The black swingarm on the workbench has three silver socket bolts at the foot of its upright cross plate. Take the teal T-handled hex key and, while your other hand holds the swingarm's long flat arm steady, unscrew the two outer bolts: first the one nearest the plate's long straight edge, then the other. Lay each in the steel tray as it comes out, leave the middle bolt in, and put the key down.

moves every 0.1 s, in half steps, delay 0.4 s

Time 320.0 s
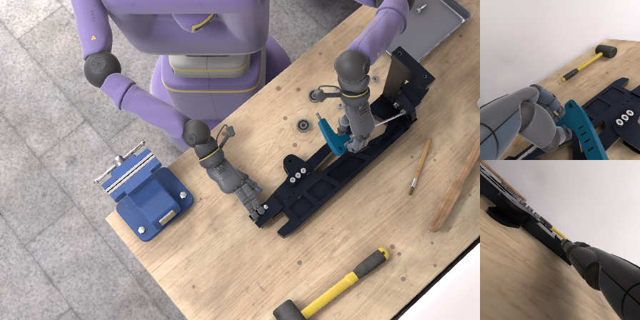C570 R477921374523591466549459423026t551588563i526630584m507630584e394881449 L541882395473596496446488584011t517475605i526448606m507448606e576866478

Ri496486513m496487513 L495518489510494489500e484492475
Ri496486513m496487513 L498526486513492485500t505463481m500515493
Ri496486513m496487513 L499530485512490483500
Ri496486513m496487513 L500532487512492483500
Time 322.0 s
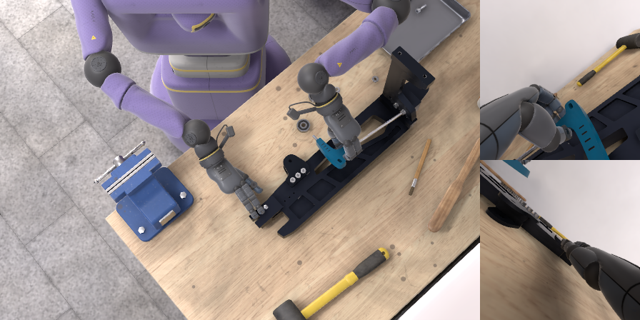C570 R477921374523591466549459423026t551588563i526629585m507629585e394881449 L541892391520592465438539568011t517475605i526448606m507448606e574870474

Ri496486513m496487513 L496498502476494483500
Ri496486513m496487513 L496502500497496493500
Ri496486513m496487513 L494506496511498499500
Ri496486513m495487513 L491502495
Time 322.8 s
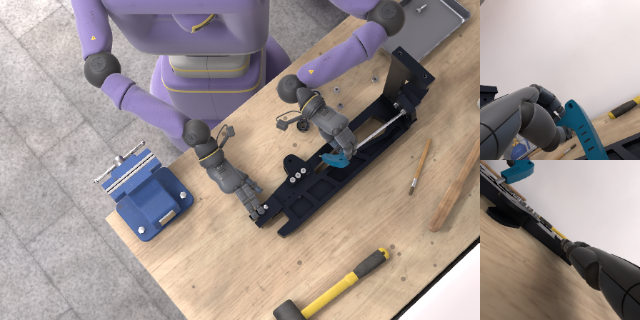C570 R477921374523591466549459423026t551588563i526630584m507630584e394881449 L540892390547563438448576538011t517475605i526448606m507448606e570876470

Ri496486513m495487513 L486496502540514528500
Ri496486513m495487513 L486496507555520536500
Ri496486513m495487513 L485496510564524541500
Ri496486513m495487513 L487494510570528544500
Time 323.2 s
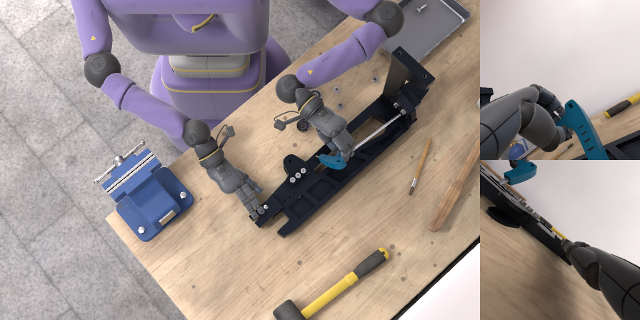C570 R477921374523591466549459423026t551588563i526630584m507630584e394881449 L539892389541570441445570545011t517475605i526448606m507448606e570875470

Ri496486513m495487513 L488492512570528544500
Ri496486513m495487513 L493488512556522538500
Ri496486513m495487513 L501486511536514529500
Ri495486513m495487513 L512478507514504524500
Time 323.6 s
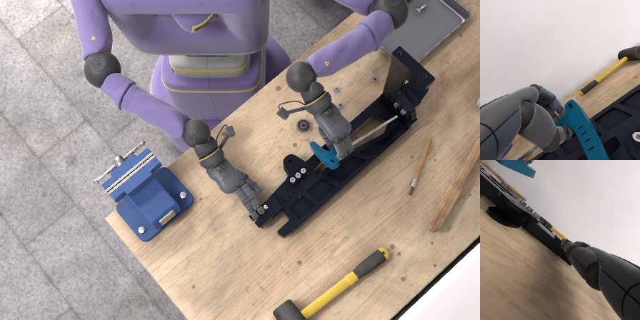C570 R477921374523591466549459423026t551588563i526630584m507630584e394881449 L535892392505598482443518580011t517475605i526448606m507448606e572870472

Ri495486513m495487513 L523468502497496521500
Ri495486513m495487513 L527466501489492519500
Ri495486513m495487513 L524468500488492517500
Ri495486513m495487513 L516478501493494512500
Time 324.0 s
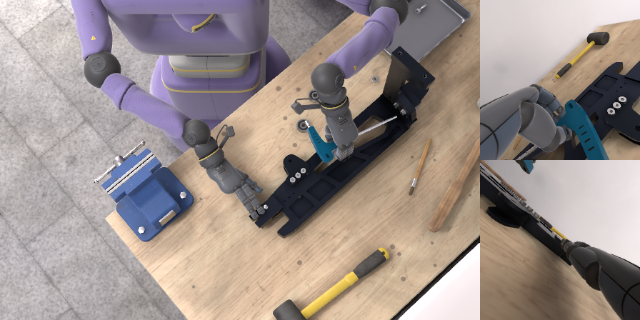C570 R477921374523591466549459423026t551588563i526630584m507630584e394881449 L535889394485599504449489585011t517475605i526448606m507448606e572867472

Ri495486514m495487513 L506490504
Ri495486514m495487513 L502496504
Ri495486514m495487513 L502496504
Ri495487513m495487513 L501494506
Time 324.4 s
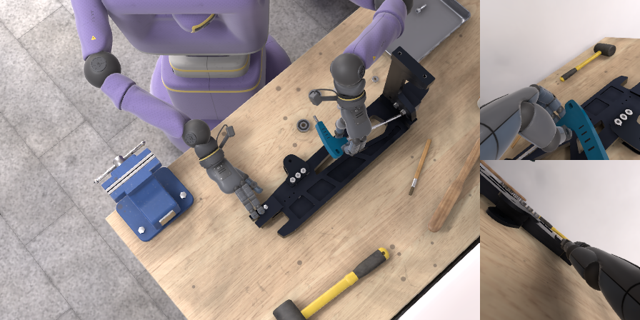C570 R477921374523591466549459423026t551588563i526630585m507630585e394881449 L540883394473596496446488584011t517475605i526448606m507448606e575867477

Ri495487513m495488512 L499490507
Ri495488512m495487513 L498488505
Ri495488512m495487513 L498490505
Ri495488512m495487513 L496496502501498497500
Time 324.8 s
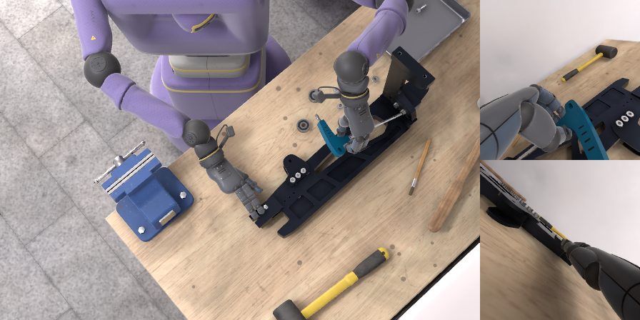C570 R477921374523591466549459423026t551588563i526630585m507630585e394881449 L540882394472596496446488583011t517475605i526448606m507448606e576867478

Ri495488512m495487513 L496502497505498496500
Ri495488512m495487512 L496514491509496491500
Ri495488512m495487512 L498524486511492486500
Ri495488512m495487512 L499532483512490483500
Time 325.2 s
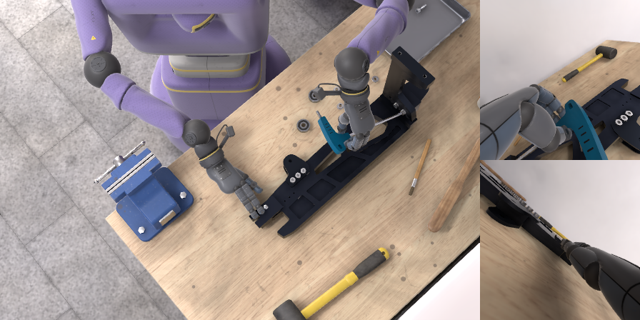C570 R477921374523591466549459423026t551588563i526630585m507630585e394881449 L541881395473596496446488583011t517475605i526448606m507448606e576866478

Ri495487512m495488512 L501532484512490483500
Ri495487512m495487512 L498530492510496484500e483498477
Ri495487512m495487512 L495528503508502485500
Ri495487512m495487512 L494516507504504489500
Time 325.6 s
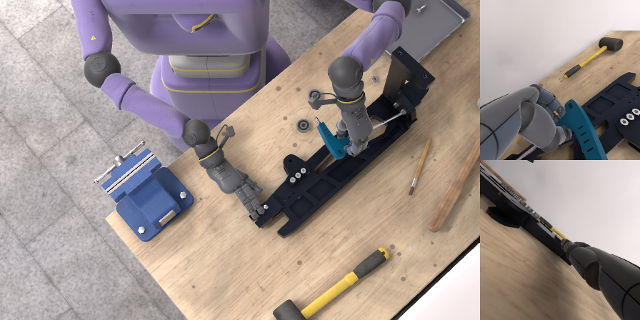C570 R477921374523591466549459423026t551588563i526630584m507630584e394881449 L541887392483599503440488579011t517475605i526448606m507448606e572867472

Ri495487512m495488512 L497508504
Ri495486513m495487512 L499500503
Ri495486513m495487513
Ri495486513m495487513
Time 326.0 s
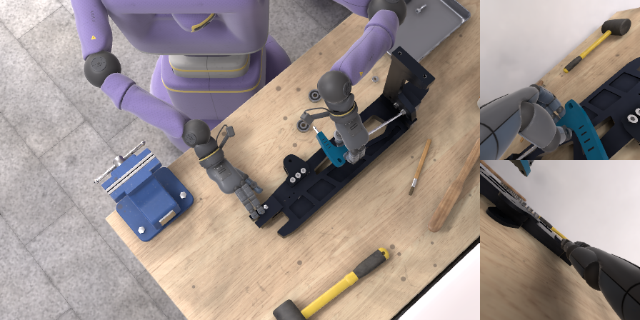C570 R477921374523591466549459423026t551588563i526630584m507630584e394881449 L540892392492599507440489579011t517475605i526448606m507448606e570867469

Ri495486513m495487513 L499502503492500493500
Ri495486513m495487513 L495508504481500483500
Ri495486513m495487513 L496504506461496474500
Ri495486513m495487513 L500494504445490469500
Ri495487513m495487513 L501490502434486463500
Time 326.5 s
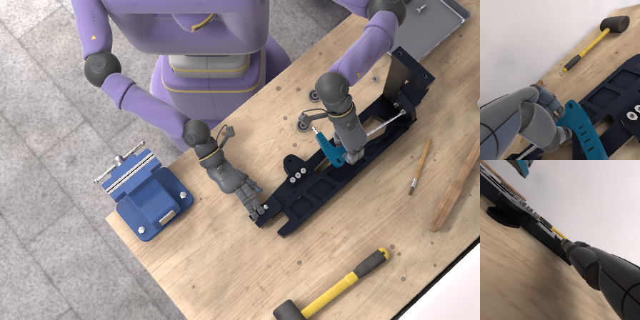C570 R477921374523591466549459423026t551588563i526630584m507630584e394881449 L540892392493600507440490579011t517475605i526448606m507448606e570867470

Ri495487513m495487513 L501490502430484460500
Ri495486513m495487513 L500492500435484460500
Ri495486513m495487513 L499492498441486464500e488522484
Ri495486513m495487513 L498494501453488471500
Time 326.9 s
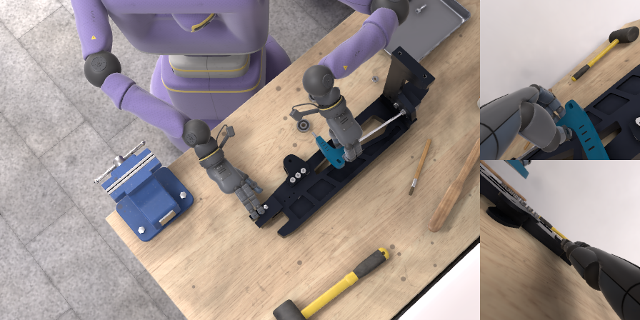C570 R477921374523591466549459423026t551588563i526630584m507630584e394881449 L540893391517594469438534570011t517475605i526448606m507448606e574871474

Ri495486513m495487513 L496494502468492480500
Ri495486513m495487513 L496500500488496488500
Ri495486513m495487513 L495504498505498497500
Ri495486513m495487513 L492504497512500501500
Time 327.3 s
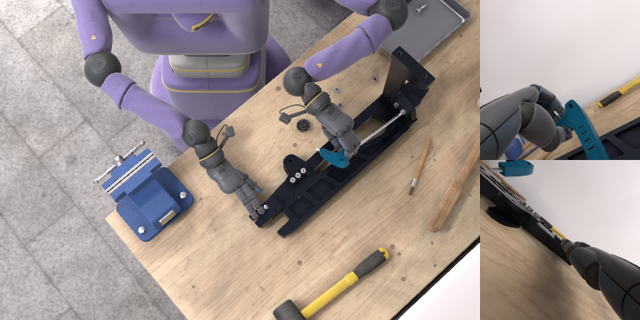C570 R477921374523591466549459423026t551588563i526630584m507630584e394881449 L541891390540568439445571543011t517475605i526448606m507448606e572876472

Ri495486513m495487513 L490500494507500501500
Ri495486513m495487513 L491496495501500502500
Ri495486513m495487513 L492492497500502504500
Ri495486513m495487513 L491492500514506511500
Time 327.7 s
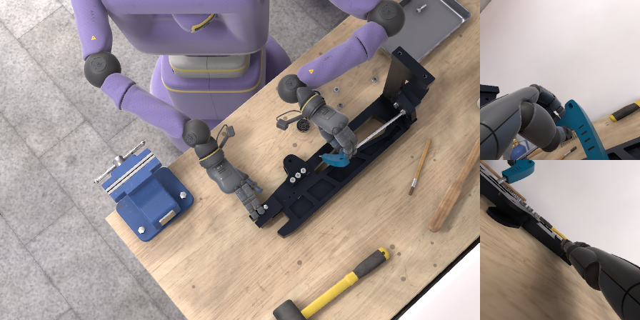C570 R477921374523591466549459423026t551588563i526630585m507630585e394881449 L541892390547562437448577537011t517475605i526448606m507448606e571877470

Ri495486513m495487513 L487496500533512522500
Ri495486513m495487513 L484496503549518532500
Ri495486513m495487513 L484496508560524538500
Ri495486513m495487513 L487494510566526542500
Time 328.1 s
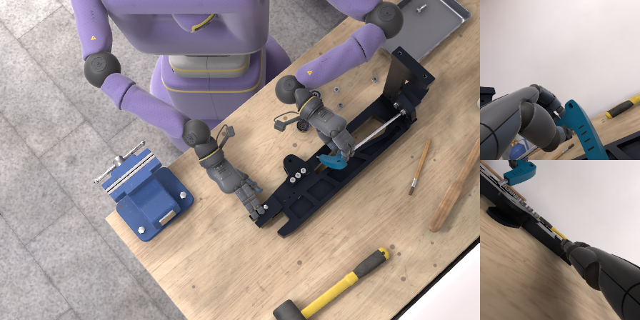C570 R477921374523591466549459423026t551588563i526630585m507630585e394881449 L539892389544565438446574540011t517475605i526448606m507448606e570876470

Ri495486513m495487513 L488494512570526544500
Ri495486513m495487513 L491490513563524543500
Ri495486513m495487513 L496488511545518534500
Ri495486513m495487513 L506484508525510526500
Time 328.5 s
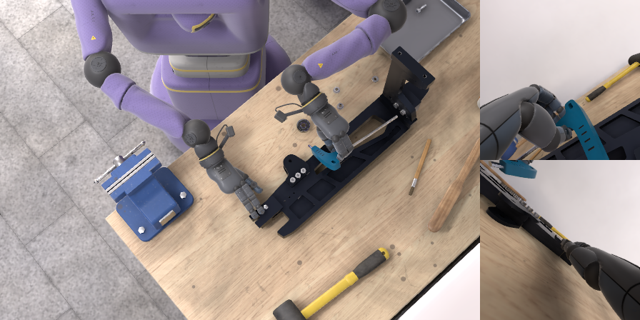C570 R477921374523591466549459423026t551588563i526630585m507630585e394881449 L535892391514594470441532574011t517475605i526448606m507448606e572871472

Ri495486513m495487513 L518472505506500522500
Ri495486513m495487513 L526466503492492520500
Ri495486513m495487513 L527466501487492519500
Ri495486513m495487513 L521472501492494515500
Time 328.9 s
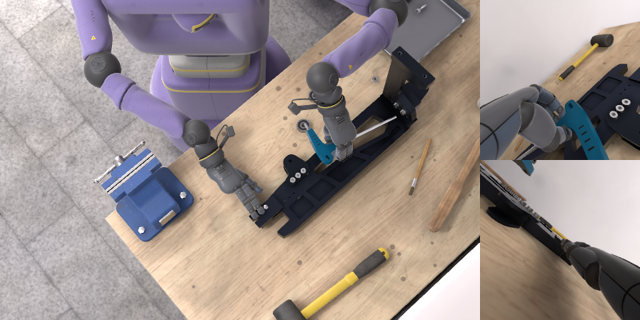C570 R477921374523591466549459423026t551588563i526630585m507630585e394881449 L534890394487599504449490586011t517475605i526448606m507448606e572868471

Ri495486513m495487513 L512484501494496507500
Ri495486513m495487513 L504492503
Ri495486513m495486513
Ri495486513m495486513 L500496504
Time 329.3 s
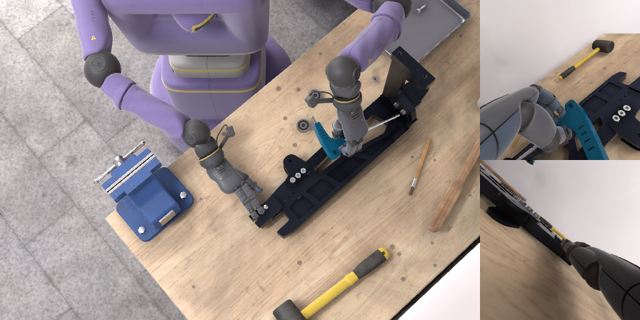C570 R477921374523591466549459423026t551588563i526630585m507630585e394881449 L539883394473596497447488584011t517475605i526448606m507448606e575868476

Ri495486513m495487513 L501492506
Ri495486513m495487512 L501488506
Ri495486513m495487512 L498488505
Ri495486513m495487512 L497492504502500499500
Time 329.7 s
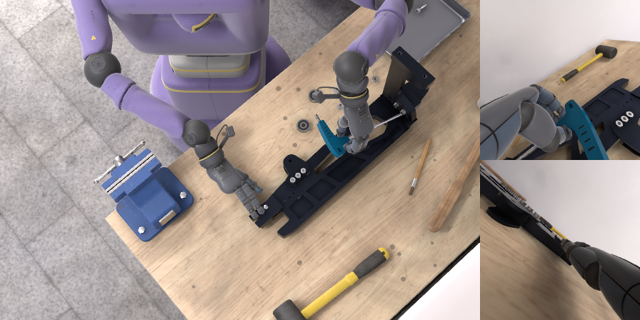C570 R477921374523591466549459423026t551588563i526629585m507629585e394881449 L540883394473596496446488583011t517475605i526448606m507448606e575868477

Ri495486513m495487512 L498498501503498496500
Ri495487512m495487512 L497508495506496493500
Ri495487512m495487512 L497520488510492489500
Ri495487512m495487512 L497528484513490485500
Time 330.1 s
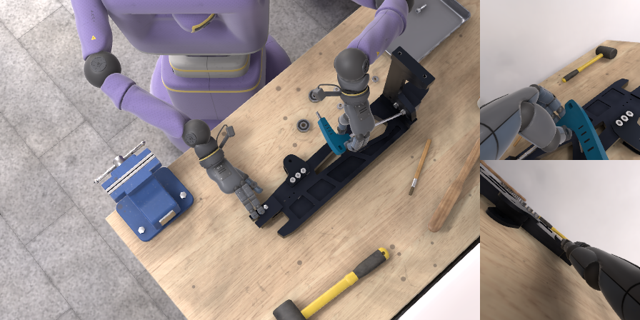C570 R477921374523591466549459423026t551588563i526629585m507629585e394881449 L540881395473596496446488583011t517475605i526448606m507448606e576867477

Ri495486513m495487512 L499532483514490482500
Ri495486513m495487513 L499532489512494483500e482498475
Ri495486513m495487513 L495530498508500485500
Ri495486513m495487513 L493522503505504487500
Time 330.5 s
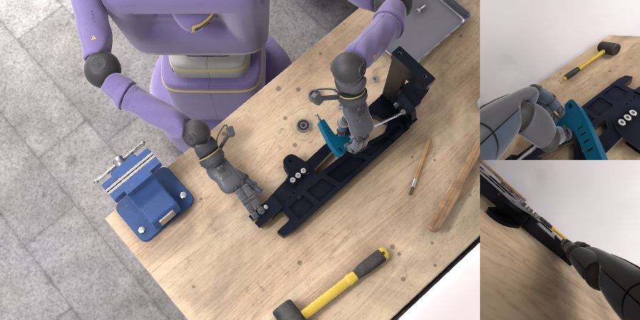C570 R477921374523591466549459423026t551588563i526629585m507629585e394881449 L540885393480598501441487580011t517475605i526448606m507448606e573867473

Ri495487513m495487512 L495512504
Ri495487513m495487513
Ri495486513m495487513
Ri495486513m495487513
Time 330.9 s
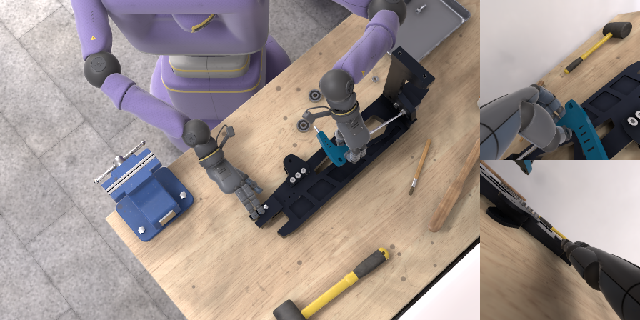C570 R477921374523591466549459423026t551588563i526630585m507630585e394881449 L540891391490599507439489579011t517475605i526448606m507448606e570868469

Ri495486513m495487513 L499500503496500497500
Ri495486513m495487513 L497506504488500488500
Ri495486513m495487513 L495506504472498478500
Ri495486513m495487513 L497500504452492470500
Ri495486513m495487513 L500492504439488465500
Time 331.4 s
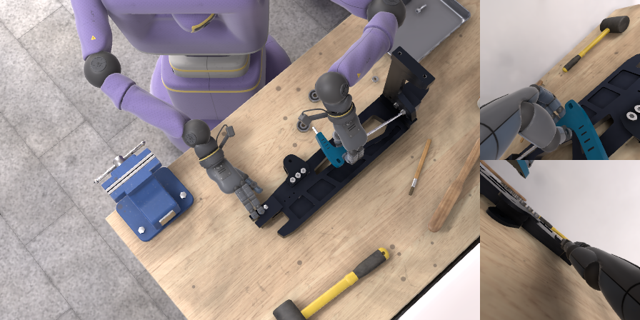C570 R477921374523591466549459423026t551588563i526630585m507630585e394881449 L540892392492599507440490579011t517475605i526448606m507448606e570868469

Ri495486513m495487513 L501490502431486462500
Ri495486513m495487513 L500490500431484462500
Ri495486513m495487513 L499492498438484463500
Ri495486513m495487513 L499494498446486466500e488522484
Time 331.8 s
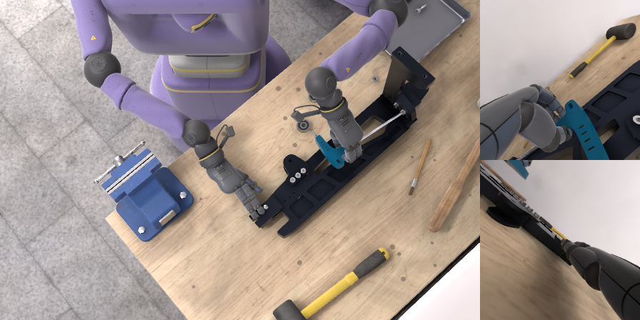C570 R477921374523591466549459423026t551588563i526630585m507630585e394881449 L540893391514596475438528573011t517475605i526448606m507448606e573871473

Ri495486513m495487513 L496494502461490474500
Ri495486513m495487513 L496496502477494484500
Ri495486513m495487513 L495504498499496494500
Ri495486513m495487513 L494506496511498499500
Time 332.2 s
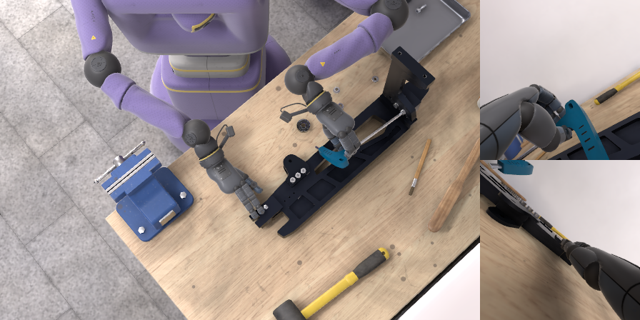C570 R477921374523591466549459423026t551588563i526630585m507630585e394881449 L541891390538572442443567547011t517475605i526448606m507448606e572877472

Ri495486513m495487513 L491500495
Ri495486513m495487513 L491496495503502501500
Ri495486513m495487513 L492494497501502502500
Ri495486513m495487513 L492494497506504508500
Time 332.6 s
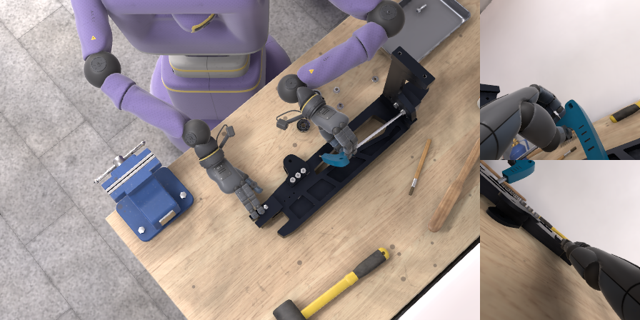C570 R477921374523591466549459423026t551588563i526630585m507630585e394881449 L541892390547561437448577536011t517475605i526448606m507448606e570878470

Ri495486513m495487513 L488494499524508517500
Ri495486513m495487513 L486496502542516527500
Ri495486513m495487513 L484496508555522536500
Ri495486513m495487513 L485496510564524541500
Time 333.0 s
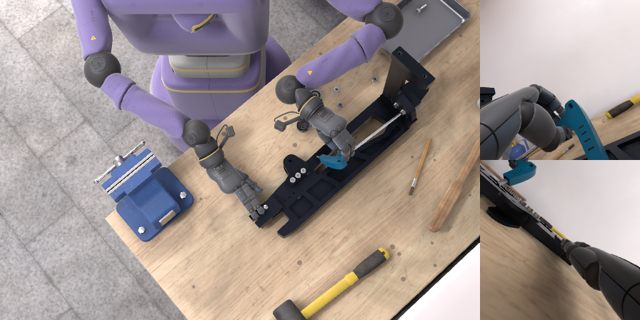C570 R477921374523591466549459423026t551588563i526630585m507630585e394881449 L539892389545564438447575539011t517475605i526448606m507448606e570878470

Ri495486513m495487513 L487494510567524543500
Ri495486513m495487513 L490492511567526543500
Ri495486513m495487513 L494488512556522538500
Ri495486513m495487513 L501486511536514529500
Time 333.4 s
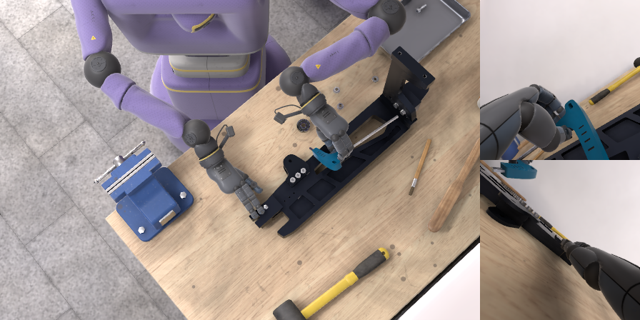C570 R477921374523591466549459423026t551588563i526630585m507630585e394881449 L536892390522588459441546566011t517475605i526448606m507448606e572873472

Ri495486513m495487513 L512478507513504523500
Ri495486513m495487513 L523470502497496521500
Ri495486513m495487513 L527466501490492520500
Ri495486513m495487513 L522468500491492518500
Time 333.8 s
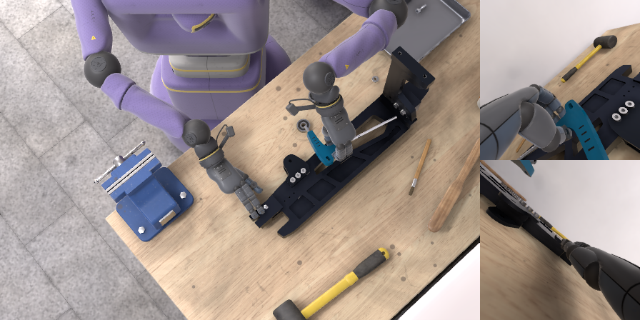C570 R477921374523591466549459423026t551588563i526630585m507630585e394881449 L534891393491600500447495585011t517475605i526448606m507448606e571869471

Ri495486513m495487513 L516478501494494510500
Ri495486513m495486513 L508490503
Ri495486513m495486513 L502496504498500501500
Ri495486513m495486513 L500496504
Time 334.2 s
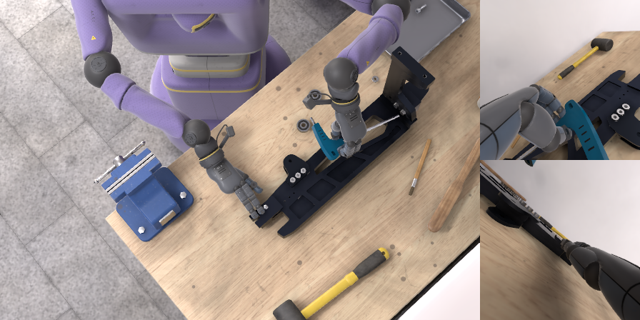C570 R477921374523591466549459423026t551588563i526630585m507630585e394881449 L539884394474597498447488584011t517475605i526448606m507448606e574869475

Ri495486513m495487512 L500494504
Ri495486513m495487512 L499490507
Ri495487512m495487512 L499488507
Ri495487512m495487512 L498490505
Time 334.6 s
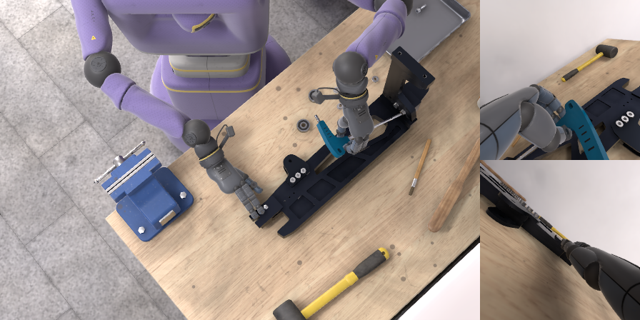C570 R477921374523591466549459423026t551588563i526629585m507629585e394881449 L540883394473596496446488583011t517475605i526448606m507448606e575869477

Ri495487512m495487512 L496496502502498499500
Ri495486513m495487512 L496502497505498496500
Ri495486513m495487513 L496512491508496489500
Ri495486513m495487513 L498524486511492486500
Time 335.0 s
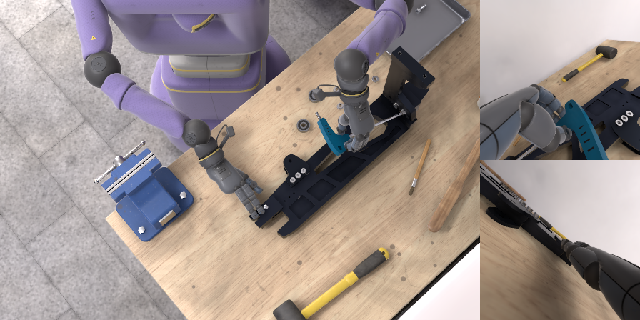C570 R477921374523591466549459423026t551588563i526629585m507629585e394881449 L540881395473596496446488583011t517475605i526448606m507448606e575868477

Ri495486513m495487513 L499530483512490483500
Ri495486513m495487513 L499532485512490483500
Ri495486513m495487513 L497530493510496484500
Ri495487513m495487513 L494528501508502485500e490502487
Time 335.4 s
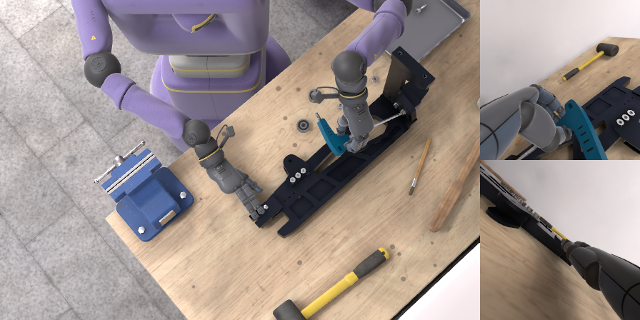C570 R477921374523591466549459423026t551588563i526630585m507630585e394881449 L540884393479598500443488581011t517475605i526448606m507448606e573868473

Ri495486513m495487513 L494518505504504489500e495498494
Ri495486513m495487513
Ri495487513m495487512
Ri495487513m495487512
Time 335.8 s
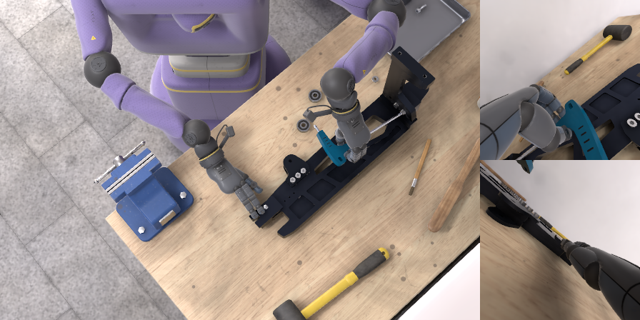C570 R477921374523591466549459423026t551588563i526630585m507630585e394881449 L540890391489599506439488578011t517475605i526448606m507448606e570869469

Ri495487513m495487512
Ri495487513m495487512 L499502503492500493500
Ri495487513m495487512 L495508504481500483500
Ri495487513m495487512 L495506504461496474500
Ri495487513m495487512 L499496503445490469500
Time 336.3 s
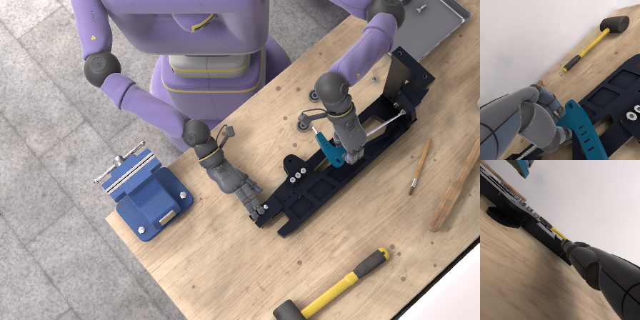C570 R477921374523591466549459423026t551588563i526630585m507630585e394881449 L540892392492599507440490579011t517475605i526448606m507448606e570869469

Ri495487513m495487512 L501490502434486463500
Ri495487513m495487512 L500490500430484460500
Ri495487512m495487512 L498492501435484460500
Ri495487512m495487512 L499492498441486464500e490524487
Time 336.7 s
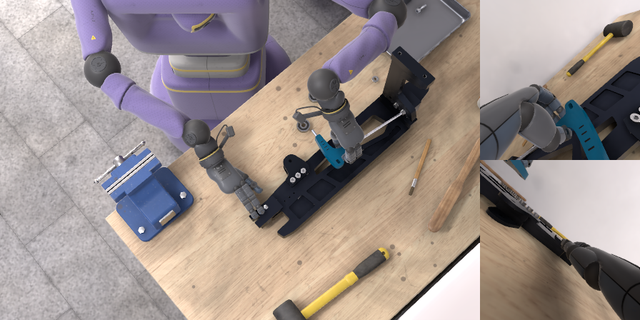C570 R477921374523591466549459423026t551588563i526630585m507630585e394881449 L540893391509598481438521575011t517475605i526448606m507448606e573871473

Ri495487512m495487512 L497492499453488471500
Ri495487513m495487512 L496494502467492478500
Ri495487513m495487512 L494500501488496488500
Ri495487513m495487512 L495506498507498497500
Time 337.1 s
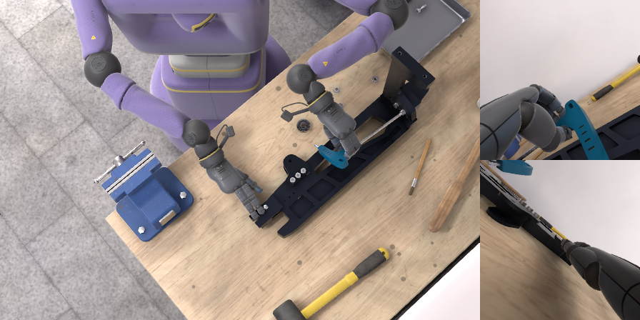C570 R477921374523591466549459423026t551588563i526630585m507630585e394881449 L541892390535576445442563551011t517475605i526448606m507448606e572877473

Ri495487513m495487512 L493504494512500501500
Ri495487513m495487512 L491500495507500501500
Ri495487513m495487513 L489496496502500504500
Ri495487513m495487513 L492492497500502504500
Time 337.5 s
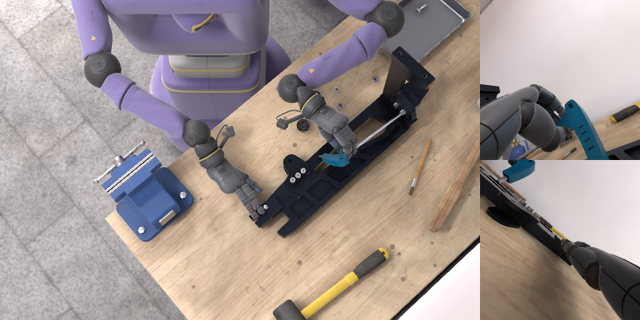C570 R477921374523591466549459423026t551588563i526630584m507630584e394881449 L541892390547561436448578536011t517475605i526448606m507448606e571879471

Ri495487513m495487513 L490492498514506511500
Ri495486513m495487513 L487496500533512522500
Ri495486513m495487513 L481496502549518532500
Ri495486513m495487513 L480496505560522538500e511466508
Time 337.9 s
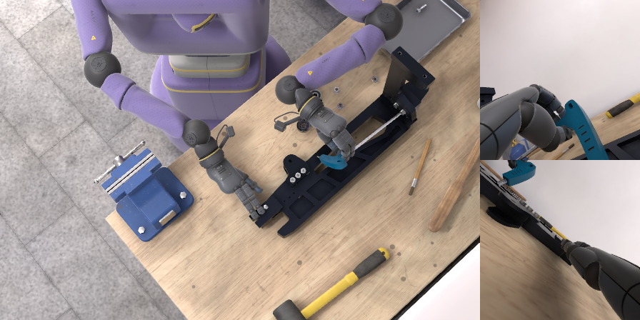C570 R477921374523591466549459423026t551588563i526630584m507630584e394881449 L539892389545564438447575539011t517475605i526448606m507448606e570879470

Ri495486513m495487513 L483494506566526542500e503470501
Ri495486513m495487513 L485494510571528546500
Ri495486513m495487513 L487494510564526542500
Ri495486513m495487513 L491492509548518530500
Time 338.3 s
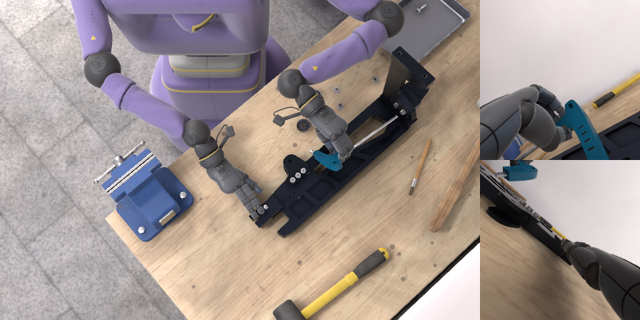C570 R477921374523591466549459423026t551588563i526630585m507630585e394881449 L536892389527585454441552562011t517475605i526448606m507448606e571874471

Ri495486513m495487513 L494494507528510518500
Ri495486513m495487513 L498496505512504507500
Ri495486513m495487513
Ri495486513m495487513 Lt503464481i500525485m500516492
